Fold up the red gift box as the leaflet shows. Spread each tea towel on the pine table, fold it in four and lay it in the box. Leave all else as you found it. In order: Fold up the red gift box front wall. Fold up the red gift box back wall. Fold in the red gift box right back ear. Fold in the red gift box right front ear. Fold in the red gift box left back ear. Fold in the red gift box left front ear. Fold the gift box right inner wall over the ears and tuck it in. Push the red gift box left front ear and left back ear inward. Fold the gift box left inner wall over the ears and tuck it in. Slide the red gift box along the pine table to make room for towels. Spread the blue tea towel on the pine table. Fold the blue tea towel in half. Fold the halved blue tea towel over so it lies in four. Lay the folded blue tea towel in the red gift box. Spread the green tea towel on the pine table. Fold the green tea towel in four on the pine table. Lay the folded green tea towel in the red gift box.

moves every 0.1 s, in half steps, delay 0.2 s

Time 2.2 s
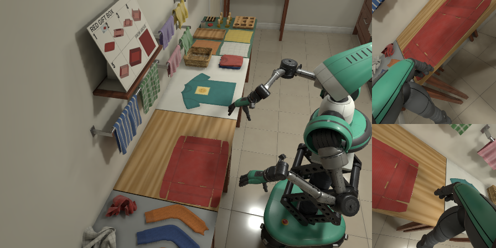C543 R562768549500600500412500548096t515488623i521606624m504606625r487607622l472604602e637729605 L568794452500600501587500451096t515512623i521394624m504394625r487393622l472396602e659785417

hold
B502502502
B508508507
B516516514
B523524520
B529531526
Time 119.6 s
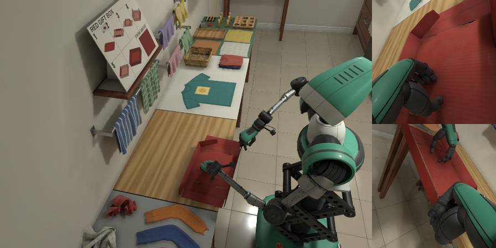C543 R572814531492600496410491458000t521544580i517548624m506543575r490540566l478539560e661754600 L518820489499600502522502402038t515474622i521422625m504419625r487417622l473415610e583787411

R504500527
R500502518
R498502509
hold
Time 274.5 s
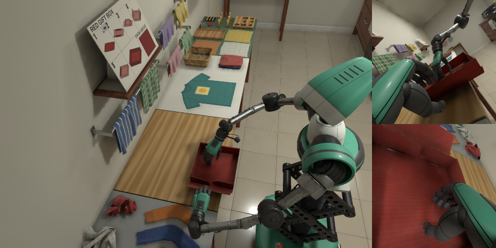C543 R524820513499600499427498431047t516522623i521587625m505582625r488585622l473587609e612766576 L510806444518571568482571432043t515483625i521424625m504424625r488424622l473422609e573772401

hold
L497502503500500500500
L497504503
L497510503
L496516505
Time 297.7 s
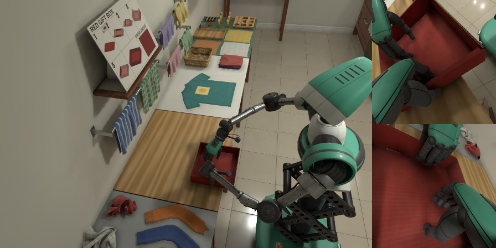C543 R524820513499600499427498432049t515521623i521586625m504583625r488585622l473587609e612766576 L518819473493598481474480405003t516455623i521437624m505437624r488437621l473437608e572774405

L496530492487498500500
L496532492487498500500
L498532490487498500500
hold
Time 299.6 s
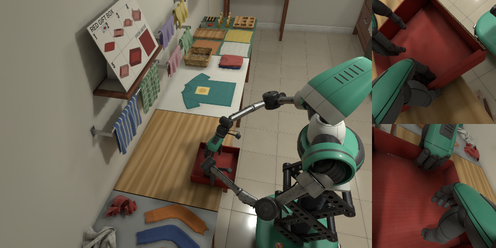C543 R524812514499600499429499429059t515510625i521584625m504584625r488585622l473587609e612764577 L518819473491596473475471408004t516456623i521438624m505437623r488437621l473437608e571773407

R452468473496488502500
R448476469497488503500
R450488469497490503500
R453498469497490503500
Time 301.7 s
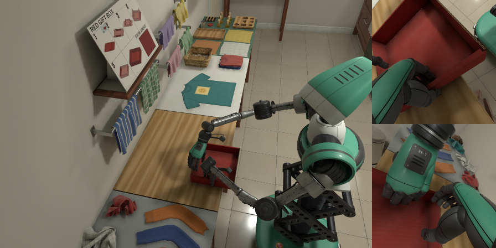C543 R502806495495599491446490417060t515510625i521585625m504584625r488585622l473587609e593759550 L518819473491596473474471408004t516456623i521438624m505437623r488437621l473437608e571773407

Rt503501500i500502500m500501500
Rt528516499i501512499m500510502r500503500l499500500
Rt550540488i503536490m500531500r498519499l497506498
Rt552562470i504546481m500554488r497541491l493518492
Rt524572456i504540478m500555477r496548482l491526485
Rt493560459i502521485m501532482r497534483l490529478
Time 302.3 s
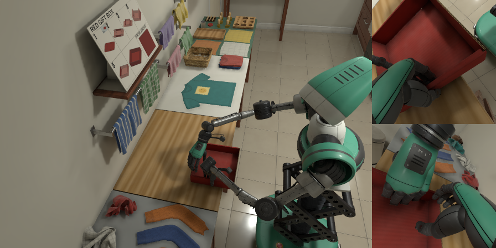C543 R502806495495599491446490417059t554533621i523608621m504605627r487596622l471590608e593759550 L518819473491596473474471408004t516456623i521438624m505437623r488437621l473437608e571773407

Rt484548467i501509492m501512490l494519483 L501532493493498496500i499520493r500504499
Rt484534477i501504496m500504497r499508492l498506494 L504532501
Rt484520491i501496504m500487509r499498501
R493480468t477514497i503488510m500430518r502455518l501484512
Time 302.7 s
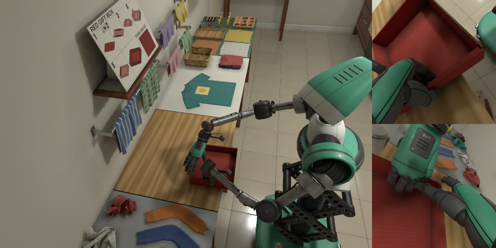C543 R502809499494600494447491415052t576577592i526639602m505648607r483638604l461621587e593760551 L517819470491597476477475406004t517456623i520437624m505437624r488438621l473437608e572774404

Rt470507502i502477517m501395485r506407500l509441513
Rt462504499i502481513m501411450r507407460l516419483
Rt464507495i501487508m501459442r504445438l514437455
Rt478505493i500490505l510474456
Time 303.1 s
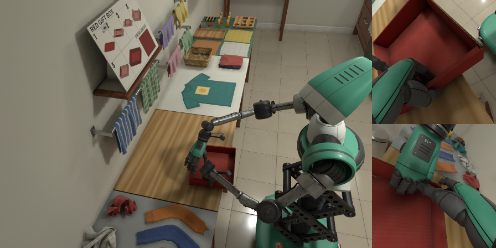C543 R502806496494599491449489415004t562572601i529623615m505559612r488570616l466582605e593759550 L517819471493597476478475406004t516457623i520438624m505438623r488439621l473437608e572774405

Rt494499497l504498480
Rt499499500m500500496l501500494 Lt505461476m500506498r500503500
Rt501498500m500500498l500501497
R497502497 L506528500
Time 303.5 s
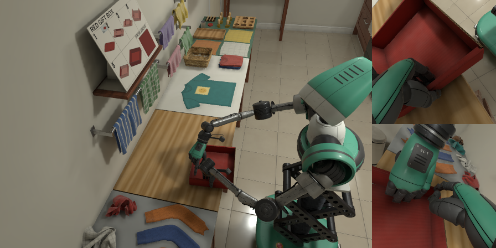C543 R501806494495599491446490416000t532579594i529611621m505540566r490538559l478536558e593759549 L517819471492596472476471407004t516458624i520440624m504440623r488441620l473437608e571773406

R495502493 L506526500
R495504490l501500499 L506524500
R495504490 L504522498497500497500
R496506489 L504520498
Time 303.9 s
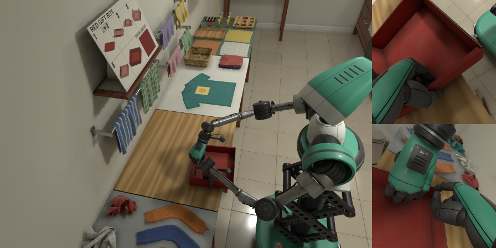C543 R501806493495599491446490417000t533578595i529610622m505540564r490538559l478537555e592759548 L517819471492596472476470408004t516458624i520440624m504440623r488442621l473437608e571773407

R496506492 L504518498498500499500
R497510495 L504516498
R498512496 L504514498
R500512497
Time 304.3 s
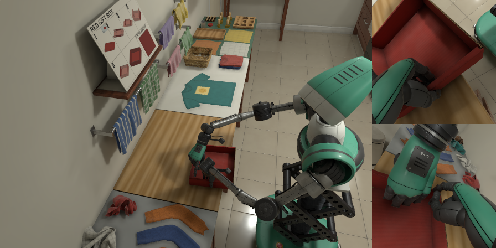C543 R501807491495599491446490417000t533578595i529610622m505540564r490538559l478537555e592759547 L517819471492596473476471407004t516458624i520440624m504440623r488441621l473437608e571773406

R498508499
hold
hold
hold
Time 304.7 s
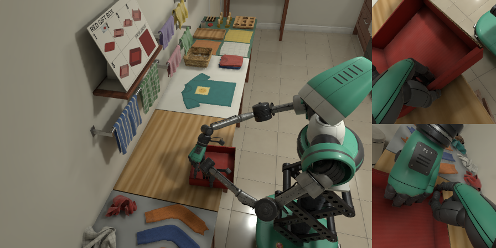C543 R500809491495599491446490417000t533578595i529610622m505540564r490538559l478537555e592759546 L517819471492596472476471407004t516458624i520439624m504440623r488441621l473437608e571773406

Ri500500499
hold
R502500501
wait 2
Ri500500501
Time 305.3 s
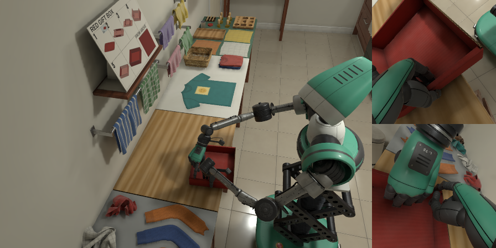C543 R501809491495599491446490417000t533578595i529610621m505540564r490538559l478537555e592759546 L517819471492596473476471407004t516458624i520439624m504440623r488441621l473437608e571773406

hold
R500502500
R498508499
R497514497
R497516497
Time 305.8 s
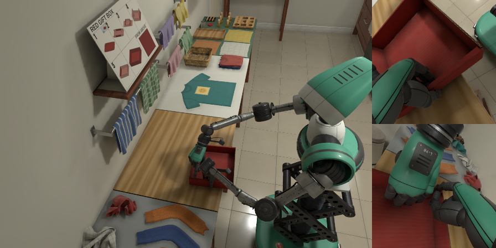C543 R501809491495599491446490417000t533578595i529610622m505540564r490538559l478537555e592759546 L517819471492596472476471407004t516458624i520439624m504440623r488441621l473437608e571773406

R500518497i500500499
R500518497 L501514498
R500520497
Ri499499501
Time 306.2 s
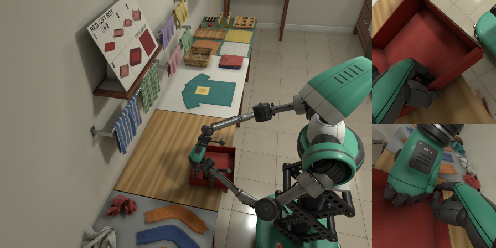C543 R500810491494599489446488417000t533578595i529610621m505540564r490538559l478537555e592760546 L517819471492596472476471407004t516458624i520439624m504440623r488441621l473437608e571773406

R500520497i499499501
R498520496
hold
R500522497i499498501
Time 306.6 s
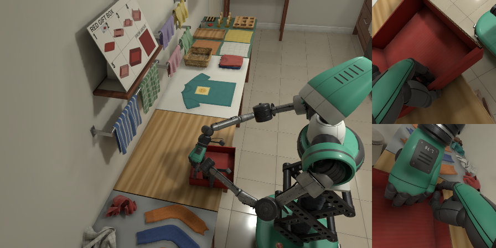C543 R500810490493599488446487417000t533578595i529611621m505540564r490538559l478537555e592760546 L517819471492596472476471407004t516458624i520439624m504439623r488441621l473437608e571773406

R498522499
R498522499i499498502
Ri499497502
hold
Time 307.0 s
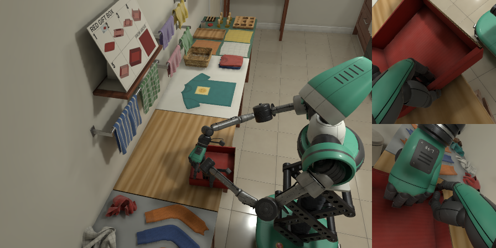C543 R500810490493599488446486417000t533578595i529613620m505540564r490538559l478537555e592760545 L517819471492596472476471407004t516458624i520439624m504439623r488441621l473437608e571773406

hold
R502500504508502496500i499494503
R505484507510506495500i499493503
R507476514508510496500i499493503 L501512498
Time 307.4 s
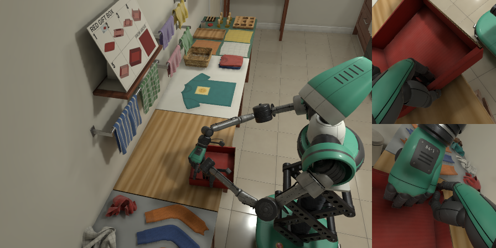C543 R500810490493599489446487417000t533578595i529614620m505540564r490538559l478537555e592760546 L517819471492596472476471407004t516458624i520439624m504439623r488441621l473437608e571773406

R510474522507514498500
R519482534504520498500i500500499
R524488546503524500500i501502499 L503510500498500499500
R529496556500526500500i501503499
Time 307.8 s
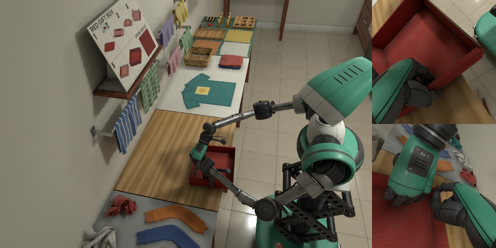C543 R503805494494600494437491423000t533578595i528607623m505540564r490538559l478537555e595760554 L517819471492596472475471407004t517458624i520439624m504439623r488441621l473437608e571773406

R529496561500526500500
R531496563500526500500 L503508500
R528496560500526500500e539498556
R525498555500526500500 L502508501
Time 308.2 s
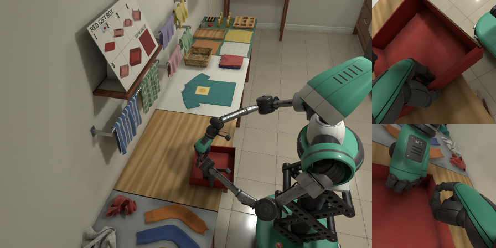C543 R509804507492600495423491436000t533578595i529610622m505540564r490538559l478537555e603762568 L517819471492596473475472407004t517458624i520439624m504439623r488441621l473437608e571773406

R521498546502526501500 L500506500
R519502542502526501500
R518506541500526500500 L501504498
R516510540501526498500 Lt504463477i500519492m500507497
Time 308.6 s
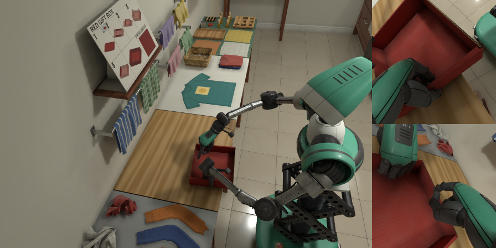C543 R513804518490599497413490452000t533578595i529610622m505540564r490538559l478537555e610762577 L517819472492596473475472407004t517458624i520439624m504439624r487441621l473437608e571773407

R514514536503524500500
R512516529502524501500 L500502500
R510522522500524500500
R506530515500522500500
